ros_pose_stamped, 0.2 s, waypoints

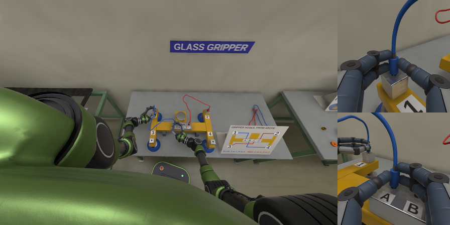R 465 90 971, 74 68 1, 67 -73 17, 7, tips 0 -11 143, 12 13 146, -12 13 146. L 545 308 971, 95 -30 -1, -30 -94 -13, 7, tips 0 13 143, 12 -11 146, -12 -12 146. Base. Camera 93 21 1821, 47 15 -87, 31 -95 0
right_pose: {position: {x: 0.4649, y: 0.0898, z: 0.9709}, orientation: {x: -0.633, y: -0.310, z: -0.680, w: 0.202}}
right_gripper: {position: 0.0073}
right_thumb: {thumb_x: 0.0000, thumb_y: -0.0113, thumb_z: 0.1427}
right_index: {index_x: 0.0115, index_y: 0.0133, index_z: 0.1459}
right_middle: {middle_x: -0.0115, middle_y: 0.0129, middle_z: 0.1461}
left_pose: {position: {x: 0.5454, y: 0.3085, z: 0.9711}, orientation: {x: 0.695, y: -0.155, z: 0.699, w: 0.063}}
left_gripper: {position: 0.0071}
left_thumb: {thumb_x: 0.0000, thumb_y: 0.0126, thumb_z: 0.1433}
left_index: {index_x: 0.0115, index_y: -0.0113, index_z: 0.1461}
left_middle: {middle_x: -0.0115, middle_y: -0.0119, middle_z: 0.1464}
base: {forward: 0.0000, left: 0.0000, turn_left: 0.000}

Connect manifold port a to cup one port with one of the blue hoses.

right_pose: {position: {x: 0.4639, y: 0.0897, z: 0.9506}, orientation: {x: -0.633, y: -0.311, z: -0.680, w: 0.202}}
right_gripper: {position: 0.0000}
right_thumb: {thumb_x: 0.0000, thumb_y: 0.0150, thumb_z: 0.1273}
right_index: {index_x: 0.0115, index_y: -0.0097, index_z: 0.1353}
right_middle: {middle_x: -0.0115, middle_y: -0.0110, middle_z: 0.1345}
left_pose: {position: {x: 0.5440, y: 0.3075, z: 0.9504}, orientation: {x: 0.699, y: -0.149, z: 0.697, w: 0.062}}
left_gripper: {position: 0.0000}
left_thumb: {thumb_x: 0.0000, thumb_y: -0.0149, thumb_z: 0.1272}
left_index: {index_x: 0.0115, index_y: 0.0130, index_z: 0.1336}
left_middle: {middle_x: -0.0115, middle_y: 0.0121, middle_z: 0.1339}
base: {forward: -0.0003, left: 0.0006, turn_left: 0.000}
